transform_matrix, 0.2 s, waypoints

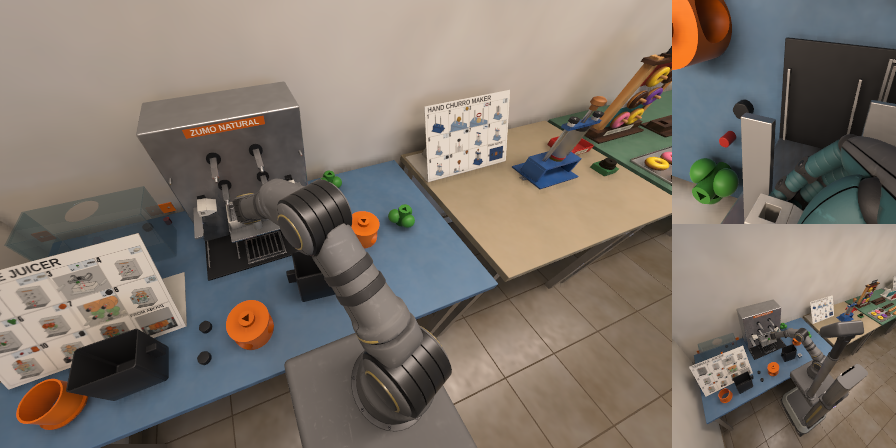R 625 44 210, 76 -65 -1, 0 2 -100, 20, tips 12 23 105, 18 55 106, 4 56 105. Base. Camera 12 132 784, 60 -23 -77, -36 -93 0
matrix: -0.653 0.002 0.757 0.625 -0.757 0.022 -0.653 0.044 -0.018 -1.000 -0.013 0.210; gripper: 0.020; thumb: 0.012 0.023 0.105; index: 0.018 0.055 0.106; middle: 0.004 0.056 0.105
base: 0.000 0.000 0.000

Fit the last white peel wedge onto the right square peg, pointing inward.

matrix: -0.652 0.006 0.758 0.637 -0.758 0.029 -0.652 0.043 -0.026 -1.000 -0.015 0.211; gripper: 0.005; thumb: 0.013 0.032 0.103; index: 0.018 0.049 0.104; middle: 0.004 0.053 0.104
